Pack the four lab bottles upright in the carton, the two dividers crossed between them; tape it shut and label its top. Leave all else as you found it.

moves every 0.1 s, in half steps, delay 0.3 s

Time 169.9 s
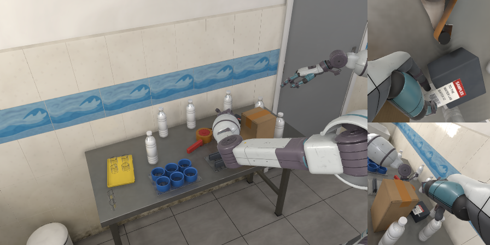C534 R654701611475597507406474524000t553602616i541645646m507550600e798664561 L582775630570524568518403517013t521465653i523417655m509446593e548706486

Rm501501494 Lt500499500i500501500
Rt500498500 Lt500495500i501504500
Li501504500
Lt500496500i501504500
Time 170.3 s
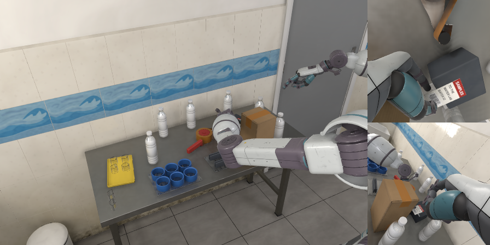C534 R654701611475597507406474524000t545596617i540636649m508549582e798664561 L582775630570524568518403517013t521464653i523417655m509446593e548706486

Lt500496500i500504500
Lt500496500i500504500
Lt500496500i500504500
Lt500496500i501505500
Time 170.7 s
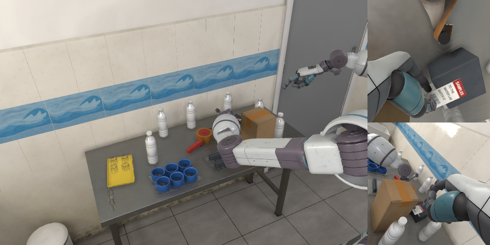C534 R654701611475597507406474524000t544596617i540636650m508550580e798664561 L582775630570524568518403517005t522459653i524422655m509446593e548706486

Lt500496500i501505500
Lt500496500i501505500
Lt500496500i501506500
Lt499496500i500506500
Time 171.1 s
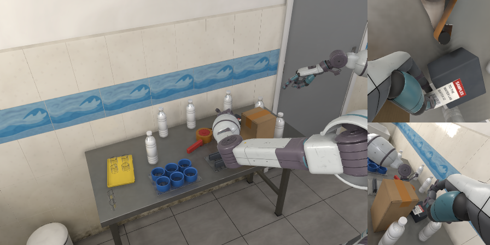C534 R654701611475597507406474524000t544596617i540636650m508550580e798664561 L582775630570524568518403517000t522454653i524427656m509446593e548706486

Lt500498499i500504499
Lt500492497i501509496m500500498
L501500501t502486495i503515494m500501496
L500494500t502483494i503518493
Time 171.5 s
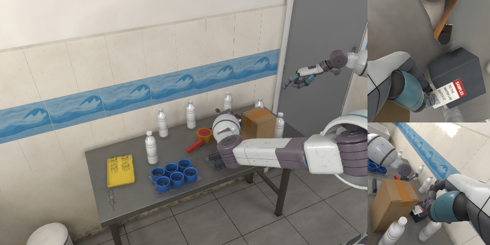C534 R654701611475597507406474524000t544596617i540636650m508550580e798664561 L582775630569524568518403516000t521451654i525432656m509446593e548706486

L499488499m500500496
L496476496i503516494m500500496
L491464492m500500496
L487448488m500500496e470470486
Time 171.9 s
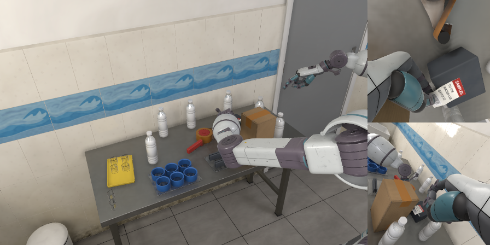C534 R654701611475597507406474524000t544596617i540636650m508550580e798664561 L582773630569524568518403516000t522450653i525435655m509446588e547706486

L487444485m500500496
L490462491m500500496
hold
Lm500499497
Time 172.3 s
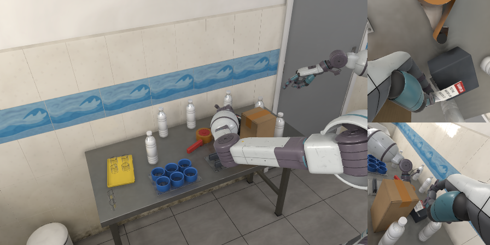C534 R654701611475597507406474524000t544596617i540636650m508550580e798664561 L580765629569524568518403516000t522449653i527435655m509446584e543703484

hold
L500498500
hold
R475500504496500502500 L499472499494502497500
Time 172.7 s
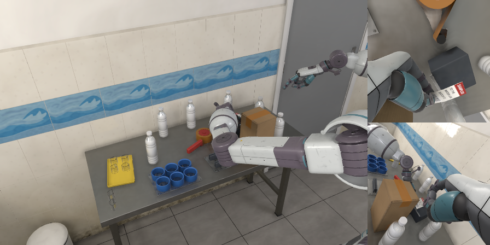C534 R654701611475597507406474524000t544596617i540636650m508550580e798664561 L580762628569524568518403517000t522449653i527435655m509445579e541700483

R429500516487498505500 L494422500485502492500
R394504525479496505500 L490382505480502490500e488434525
R382510531476496505500 L487374505477502487500e491426530
R405530524479496505500 L489374503477504487500e499428534
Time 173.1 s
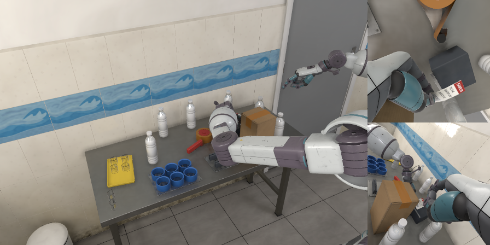C534 R648701612473596503407474525000t544596617i540636650m508550580e792666565 L580755627571525566515403521000t522449653i527435655m509445579e540697484

R445554512485498505500 L492368500477504487500e505428537
R480574504490498505500 L501370490475504486500e506430532
R496582502493498505500 L514378470471506484500
R500568503494500503500 L526402448468506482500
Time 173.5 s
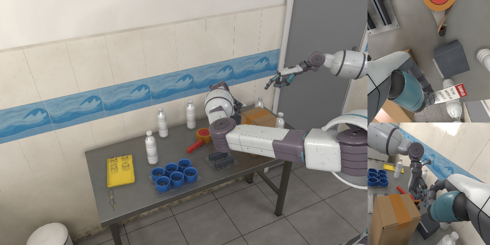C534 R627707616471595486407475526000t544596617i540636650m508550580e773673576 L576729628574529561506407536000t522449653i527435655m509445579e539682490

R499534501 L535434429465506479500t503484494m500499500
L541466413462506479500
L545482406465506479500e477506471
L549488404467506480500e474510466
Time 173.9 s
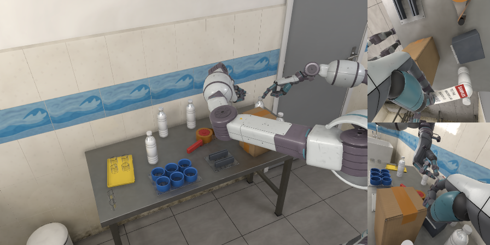C534 R627720616469593482407474527000t544596617i540636650m508550580e772679575 L581709620578531554498415553000t522449653i527435655m509445579e538673492

L552490404467506480500e477516466
L541494426474506484500
L520496464
hold
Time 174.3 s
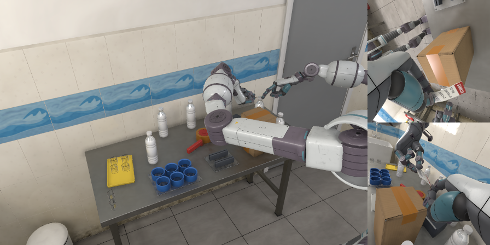C534 R627720616469593482407474527000t544596617i540636650m508550580e772679575 L592705598584532543487434574000t522449653i527435655m509444579e532675484

hold
L501500501499502499500
hold
hold
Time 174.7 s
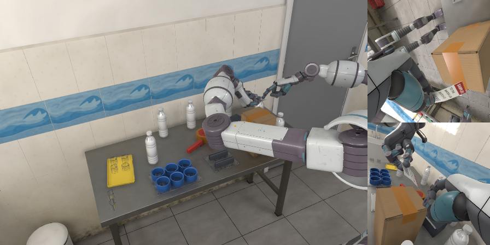C534 R627720616469593482407474527000t544596617i540636650m508550580e772679575 L595705593586531540486438578000t522449653i527435655m509444579e531676482

hold
hold
R496502502
hold
hold
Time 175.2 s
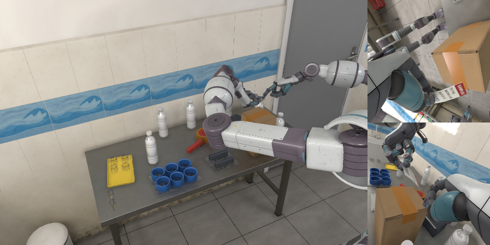C534 R627720616469593482407474526000t544596617i540636650m508550580e772679575 L595705593587531539486439578000t522449653i527435655m509444579e531676482

R500500500
hold
L500502500
L499522501500498500500
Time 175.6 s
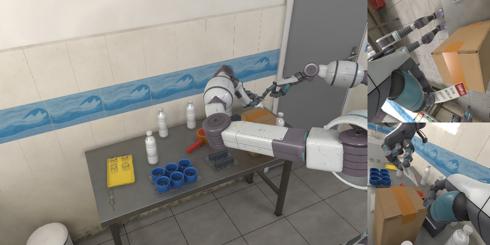C534 R626720617469593482407474527000t544596617i540636650m508550580e772680575 L595705593587531539486439578000t522449653i527435655m509444579e531676482

L499542501
L500550500500498500500
L501542499
L503534494
L504530490t504484494
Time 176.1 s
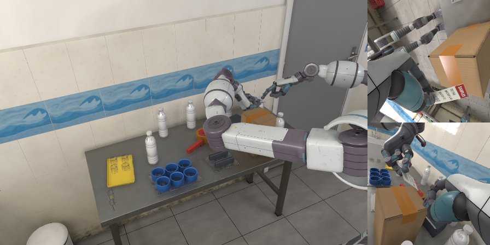C534 R626720616469593482407474527000t544596617i540636650m508550580e772680575 L595712593586531540486439578000t522449653i527435655m509444579e532679482

R499502499 L504526490
R494506495 L504526490
R479516484 L502528491
R463526475e479508508 L502526491
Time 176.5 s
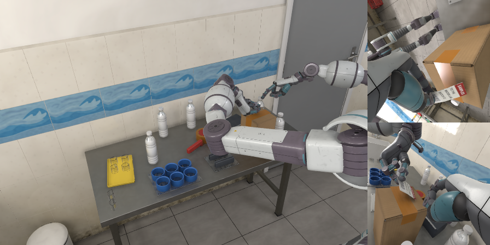C534 R626720617469593482407474527000t544596617i540636650m508550580e772680575 L596718592586531540485439578000t523449653i527435655m509444579e532682480

R455534470500498500500e475510510 L503516494
R456534468
R465534473
R474534479 L500500500
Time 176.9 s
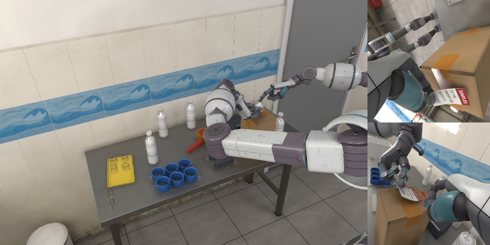C534 R620725612469593482407474526000t544596617i540636650m508550580e768681577 L597723590586531540485439578000t523449653i527435655m509444579e531685478

R484530488
R494528495
R499526499
R500526500
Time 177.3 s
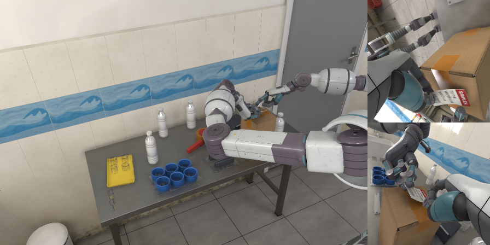C534 R614732607469593482407474526000t544596617i540636650m508550580e764685578 L597723590586531540485439578000t523449653i527435655m509444579e531685478

R500516500
hold
hold
hold
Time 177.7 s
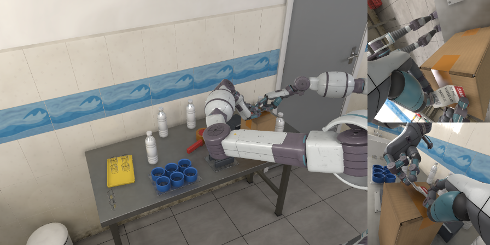C534 R614736607468593482407473526000t544596617i541637649m508550580e763687577 L597723590586531540485439578000t523449653i527435655m509444579e531685478

Ri499497501 Lt502491497i500508497
Lt500499500i500501500
Ri498497502 Lt500501500i500499500
Ri498497502
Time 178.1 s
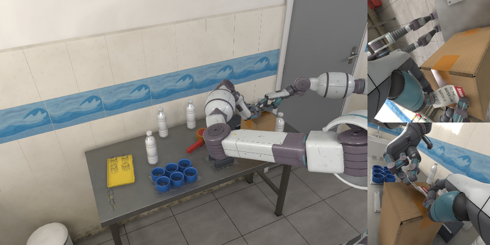C534 R614736607468593482407473526000t544596617i541638649m508550580e764687577 L597723590586531540485439578000t523449653i527435655m509444579e531686478

Ri498496502 Lt500501500i500499500
Li500499500
Lt501505500i500495500
Lt500509500i498489499m500501506
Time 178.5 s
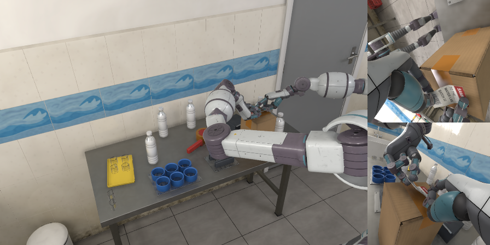C534 R614736607468593482407473526000t544596617i540637649m508550580e764687577 L597723590586531540485439578000t522451653i527433655m509444579e531685478

Lt499510500i497486499m500500507
Ri498496501 Li497487499m500500507
Li497491500m500500507
Ri499495502 Li497495500m500501506
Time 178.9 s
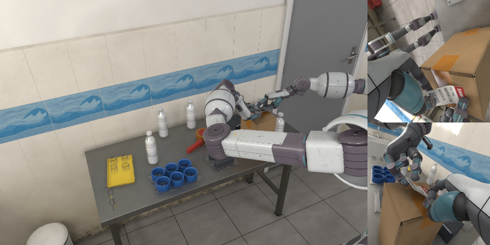C534 R613736607468593482407473526000t544596617i540637649m508550580e764687577 L597723590586531540485439578004t522459653i525424654m509445584e531686478

Ri499495502
Li499501500m500500502
Li499503501m500500502
Ri499495502 Li499504501
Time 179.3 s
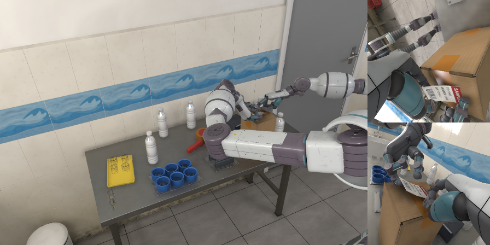C534 R613736607468593482407473526000t544596617i540637649m508550580e764687577 L597723590586531540485439578011t522462653i523415654m509446591e531685478

Li499505500
Li499504500
Li499504500
Ri499494502 Li499503500
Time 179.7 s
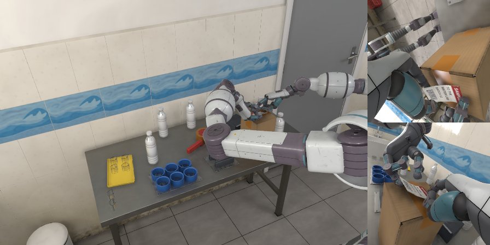C534 R613736607468593482407473526000t544596617i540637649m508550580e764687577 L597723590586531540485439578010t522462653i523418655m509446593e531685478

hold
hold
R501504501 L493500496
L482498487
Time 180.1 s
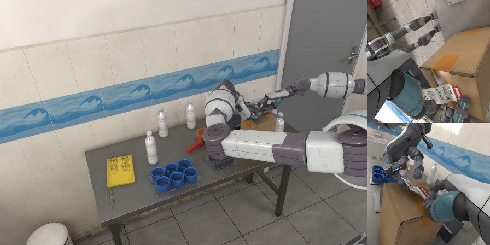C534 R613736607468593482407473526000t544596617i540636650m508550580e764687577 L597723590586531540485439578008t522462653i523422655m509446593e531685478

L471496476e480490474
L463494472i499500499
R503504497 L459486468
R508504494 L452470461
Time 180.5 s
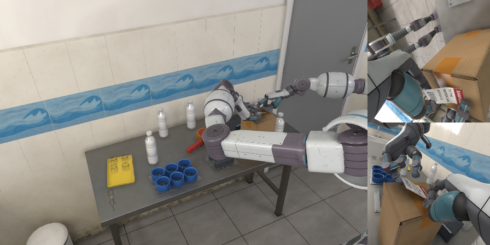C534 R613736607468593482407473526000t544596617i540636650m508550580e763687577 L594723587586531540485439578008t522462653i523422655m509446593e529685475

R516504485 L443452453503502503500i499499500
R524504476i500495502 L437440448507504507500
R528504469e531486490 L432432444516510512500
R528504466 L428426440526516521500
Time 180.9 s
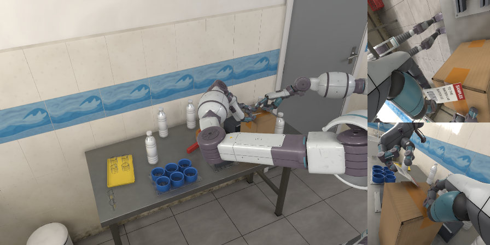C534 R615736606468593482407473526000t544596617i540636650m508550580e765687576 L583717579586531541486438577008t522462653i523422654m509446593e523682466

R527504465 L425422440532520527500
R525506463i500495501 L425418440535522530500i499499500e467444424
R522506464 L440436450529518524500e476454435
R515504462 L468464473
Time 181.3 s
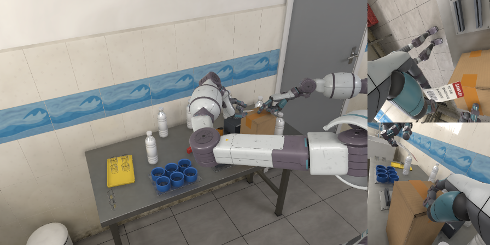C534 R620736599468593482407473526000t544596617i540636650m508550580e772684574 L568701566585536538503425566008t522462653i523422655m509446593e516672452

R501504466 L491494495503502503500
R483506474i500496501
R470506486 L500502506
R466506502i500498501
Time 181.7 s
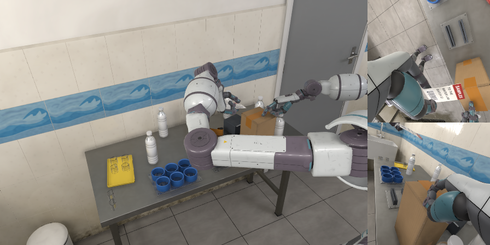C534 R623736592468593483407473526000t544596617i540634650m508550580e776683572 L560693559584541537516418554008t522462653i523421655m509446593e513666443

R468506517
R472506528i499500501
R475504537
R475504539e467500516 Li499501500
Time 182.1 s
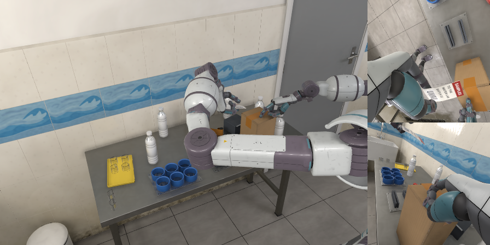C534 R617736592468593482407473526000t544596617i541633650m508550580e771686574 L560693560584541537516418554008t522462653i523421655m509446593e513666443

R478504539i498500500e467498516 Li499501501
R478500536i497500500e468500514
R482488532e475496512
R488468522e485486511
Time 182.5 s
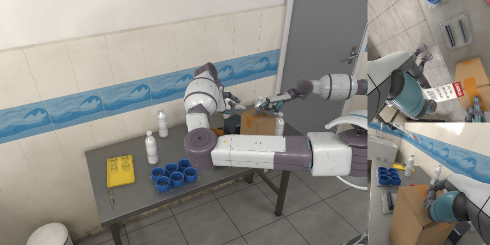C534 R612736599468593482407473525000t544596617i542634650m508550580e764686577 L560693560584541537516418554008t522462653i523421655m509446593e513666443

R510448512i499500500e507476504 Li499500499
R546440506i501501500e541468491
R580442505e568466478
R604444505e588464466
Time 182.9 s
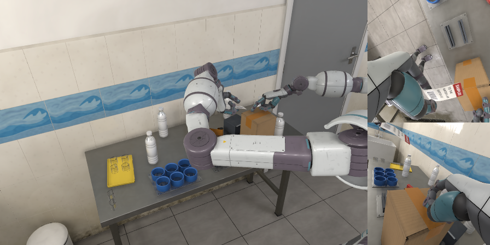C534 R610730604469593482407474525000t544596617i539635650m508550580e762684578 L560693560584541537516418554008t522462653i523422656m509446593e513666443

R616448506e594462459
R619450506e595460452
R596460504e574468457
R550478502e537482477
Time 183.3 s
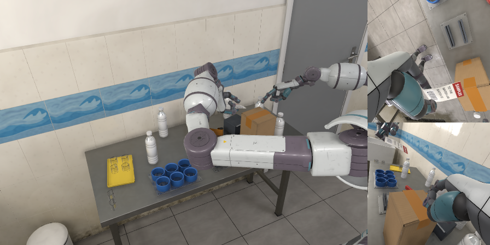C534 R630718605469593483407474526000t544596617i540636650m508550580e779676572 L560693560584541537516418554008t522462653i523422655m509446593e513666443

R513494501
hold
hold
hold
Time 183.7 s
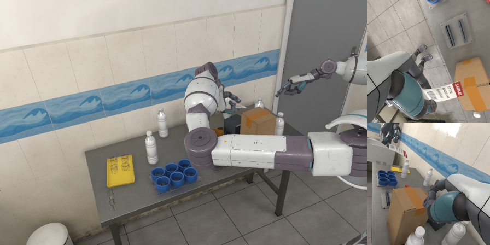C534 R643712606469593483407474526000t544596617i540636650m508550580e789672566 L560693559584541537516418554008t522462653i523422655m509446593e513666443

hold
R503502500 L504498498
hold
R500502500
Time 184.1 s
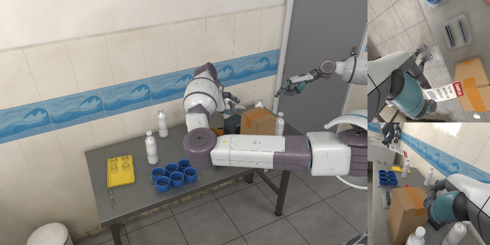C534 R643712606469593482407474526000t544596617i540636650m508550580e789672567 L560693560584541537516418554008t522462653i523422655m509446593e513666443

hold
hold
hold
L530514530491496492500
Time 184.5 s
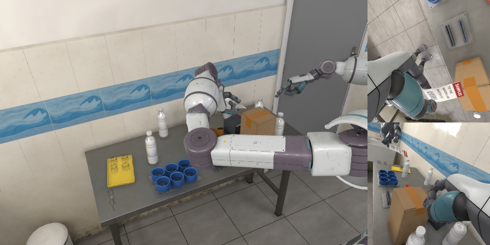C534 R643712606469593482407474526000t544596617i540636650m508550580e789672567 L560693560584541537516418554008t522462653i523422655m509446593e513666443

L559530562482494484500
L576542580476492481500i499499499
L575540582475490480500
L574536576476490481500e542524590
L573536572478490480500i499500500e546524586
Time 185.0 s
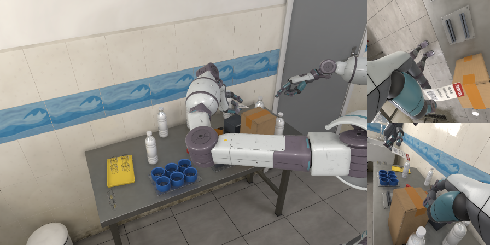C534 R643712605469594482407474526000t544596617i540636650m508550580e789672566 L568697567586537536508421561008t522462653i523422655m509446593e517670456

L571534570478490480500
R497502500 L570538569479490481500
R485512505 L559546560481492485500
R465522509 L546548545487494488500
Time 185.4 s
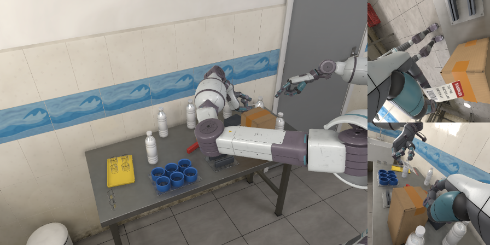C534 R643712606469593482407474526000t544596617i540636650m508550580e789672567 L584704584588531536493433574008t522462653i523421654m509446593e527676475

R442534510 L524548522491496492500i499501501
R425542510 L507544501493498496500
R420546511 L498536493487498496500
R424548506 L501530490481498494500
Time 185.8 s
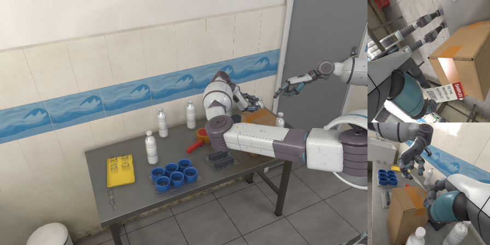C534 R638715607469593482407474526000t544596617i540636650m508550580e783675570 L596714595589526536483445582008t522462653i523421654m509446593e536683486

R443544500e453522519 L504526493478498491500
R460536493e468514511 L505524494478498491500
R468530487e478512507 L504524493478500494500i499500499
R472530483e480514507 L504520493480500492500
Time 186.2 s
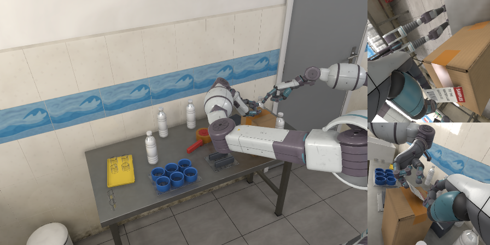C534 R624724609469593481407475525000t544596617i540636650m508550580e772681575 L596720594590526535480453586008t522462653i523422655m509446593e538686487

R484520488e489510503 L503516494486500495500e508506510
R493508496e497504500 Le502498504
hold
hold
